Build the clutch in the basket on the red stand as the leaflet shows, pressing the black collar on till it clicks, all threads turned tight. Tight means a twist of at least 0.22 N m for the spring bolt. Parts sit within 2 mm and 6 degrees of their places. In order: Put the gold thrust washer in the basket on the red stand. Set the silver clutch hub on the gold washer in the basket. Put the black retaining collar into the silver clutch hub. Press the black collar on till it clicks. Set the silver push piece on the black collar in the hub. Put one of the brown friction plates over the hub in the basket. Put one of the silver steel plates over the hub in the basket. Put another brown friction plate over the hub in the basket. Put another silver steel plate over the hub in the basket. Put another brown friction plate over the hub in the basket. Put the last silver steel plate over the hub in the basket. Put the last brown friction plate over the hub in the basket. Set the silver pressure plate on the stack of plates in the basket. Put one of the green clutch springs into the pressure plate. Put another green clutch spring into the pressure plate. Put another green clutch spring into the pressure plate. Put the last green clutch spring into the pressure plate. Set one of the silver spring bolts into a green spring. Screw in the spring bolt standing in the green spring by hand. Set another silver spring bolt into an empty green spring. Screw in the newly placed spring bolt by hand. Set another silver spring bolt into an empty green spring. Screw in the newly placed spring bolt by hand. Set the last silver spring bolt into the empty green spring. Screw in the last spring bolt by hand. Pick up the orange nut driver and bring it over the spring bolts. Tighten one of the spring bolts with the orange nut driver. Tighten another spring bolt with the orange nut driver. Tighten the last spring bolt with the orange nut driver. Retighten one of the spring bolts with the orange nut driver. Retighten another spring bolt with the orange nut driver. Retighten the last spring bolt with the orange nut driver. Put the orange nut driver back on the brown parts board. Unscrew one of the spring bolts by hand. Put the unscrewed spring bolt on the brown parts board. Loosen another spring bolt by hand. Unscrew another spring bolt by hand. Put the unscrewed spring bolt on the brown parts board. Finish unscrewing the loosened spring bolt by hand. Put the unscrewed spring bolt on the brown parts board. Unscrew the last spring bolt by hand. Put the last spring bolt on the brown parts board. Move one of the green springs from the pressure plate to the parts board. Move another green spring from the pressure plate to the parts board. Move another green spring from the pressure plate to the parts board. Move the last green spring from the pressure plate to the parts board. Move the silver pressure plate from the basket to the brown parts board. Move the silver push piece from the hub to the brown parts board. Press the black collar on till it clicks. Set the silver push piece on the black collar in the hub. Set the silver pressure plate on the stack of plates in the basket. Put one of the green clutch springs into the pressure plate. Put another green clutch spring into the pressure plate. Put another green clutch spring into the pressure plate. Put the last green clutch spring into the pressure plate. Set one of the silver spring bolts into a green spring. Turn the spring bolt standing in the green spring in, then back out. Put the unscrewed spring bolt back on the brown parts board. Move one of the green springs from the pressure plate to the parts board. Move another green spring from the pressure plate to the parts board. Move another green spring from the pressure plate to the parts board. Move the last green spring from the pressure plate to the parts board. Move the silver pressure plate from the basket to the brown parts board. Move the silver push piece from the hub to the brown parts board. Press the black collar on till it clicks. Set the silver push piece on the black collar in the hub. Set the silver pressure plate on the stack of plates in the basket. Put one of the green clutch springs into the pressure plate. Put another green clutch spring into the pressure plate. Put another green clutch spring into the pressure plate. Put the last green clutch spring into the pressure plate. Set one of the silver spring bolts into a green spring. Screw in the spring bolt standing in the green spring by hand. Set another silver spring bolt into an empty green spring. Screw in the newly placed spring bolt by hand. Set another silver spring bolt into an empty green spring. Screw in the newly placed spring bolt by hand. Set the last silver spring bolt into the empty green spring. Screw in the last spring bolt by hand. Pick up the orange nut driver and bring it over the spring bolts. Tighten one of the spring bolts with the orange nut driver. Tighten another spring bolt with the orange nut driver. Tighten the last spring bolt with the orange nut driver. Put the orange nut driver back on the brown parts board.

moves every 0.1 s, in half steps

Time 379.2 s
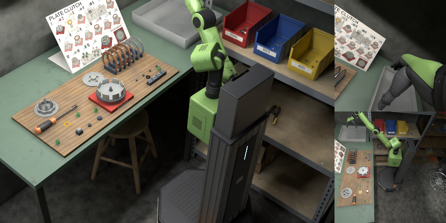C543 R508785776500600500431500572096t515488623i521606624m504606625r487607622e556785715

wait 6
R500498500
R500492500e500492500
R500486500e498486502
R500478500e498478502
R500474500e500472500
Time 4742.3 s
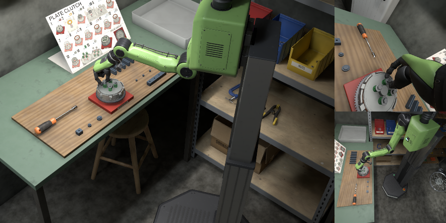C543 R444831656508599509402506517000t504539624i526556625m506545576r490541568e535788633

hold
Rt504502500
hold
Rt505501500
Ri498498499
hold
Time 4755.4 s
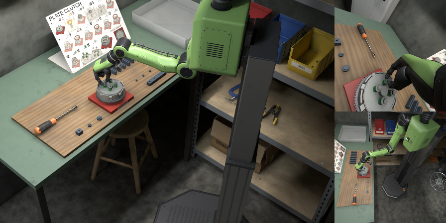C543 R444831656508599509402506517000t505538624i525555625m507545576r490541568e535788633

hold
Rt504502500
hold
Ri498497499
hold
Rt503502500
Rt500499500i501499499
Rt497496500i503502500
Rt497495500i503503500
Rt501494500i500505500
Rt506494500i495506500
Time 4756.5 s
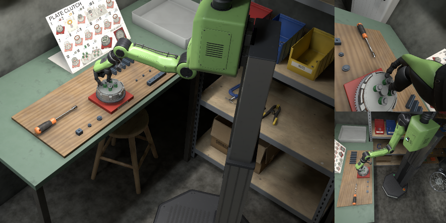C543 R444831656508599509402506517003t503534624i527559625m507545576r490541568e535788633

Rt510494500i491506500
Rt510496500i491504500
Rt500501500i500500501
Rt502500500i497501500m500499499r500499498
Rt502499500m500499498
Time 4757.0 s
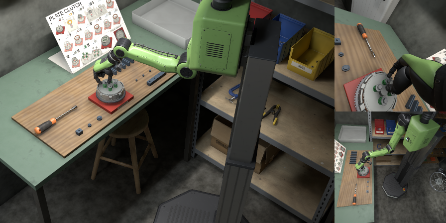C543 R444831656508599509402506517010t511530624i519565626m507545576r490541568e535788633

Rt504504501i496497500
Rt502504500
Rt501505500i500496500
Rt501500500i500494500
Ri500494500
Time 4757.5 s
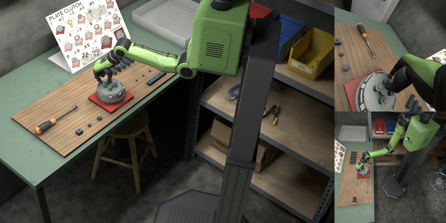C543 R444831656508599509402506517006t515532625i516561626m507544574r490540566e535788633

Rt500503499i500497499
Rt501507498i501496498m500500498r500501498
Rt500507498m500500497r500500497
Rt501508499i501495499m500500497r500500497
Rm500500497r500500497
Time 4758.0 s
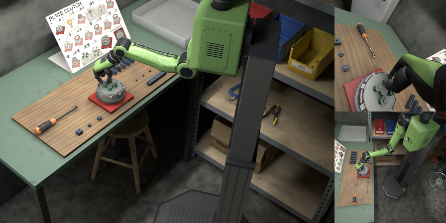C543 R444831656508599509402506517004t515533624i516560626m507544571r490540563e535788633

Rt501506499m500500497
hold
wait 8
Rt500501499i500499499m500500501r500500501
Rt500496500i500504500m500500503r500500502
Rt499496500i502505500r500500503
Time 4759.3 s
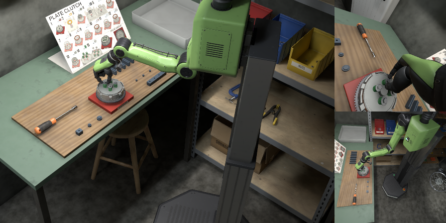C543 R444831656508599509402506517007t514531624i516562626m507544571r490540563e535788633

Rt494498500i505503500m500500503r500500503
Rt490502500i510498500m500500502r500500503
Rt488505500i510494500m500500502
Rt492507500i507493500m500501502r500500502
Rt498507500i501494500
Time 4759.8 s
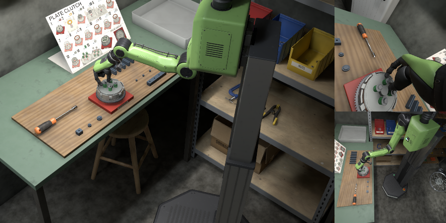C543 R444831656508599509402506517001t502535625i528558626m507544574r490540567e535788633

Rt503507499i498494499
Rt506506500i496494499m500500501r500500501
Rt506503500
Ri497497499
Rt506502499i497497498m500500501
Rt507502499i496497498
